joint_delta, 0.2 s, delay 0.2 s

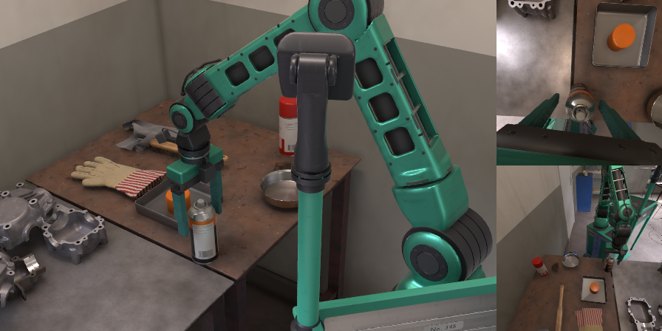R joints -37 26 19 110 12 44 5, 612 356 110, 0 0 -100, 64 -77 0, 98. Camera -548 414 977, 84 -13 -53, -17 -99 -3

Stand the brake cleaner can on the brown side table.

R500503500501500496500460
